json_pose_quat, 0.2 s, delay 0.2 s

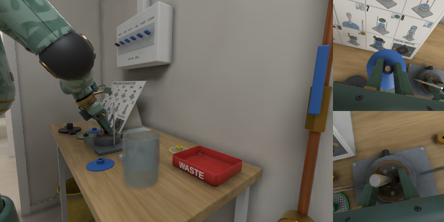R 414 3 67, 53 0 -85, 0 -100 0, 38. L 433 212 223, 52 -1 -85, 0 -100 1, 21. Base. Camera 177 -655 240, 63 77 -14, 78 -63 3
{"right": {"position": [0.414, 0.003, 0.067], "rotation": [0.002, -0.961, 0.001, -0.277], "gripper": 0.038}, "left": {"position": [0.433, 0.212, 0.223], "rotation": [0.004, 0.962, 0.001, 0.273], "gripper": 0.021}, "base": [0.000, 0.000, 0.000]}

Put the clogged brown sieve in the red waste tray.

{"right": {"position": [0.413, 0.003, 0.066], "rotation": [0.002, -0.961, 0.000, -0.277], "gripper": 0.000}, "left": {"rotation": [0.003, 0.962, 0.001, 0.272], "gripper": 0.000}}
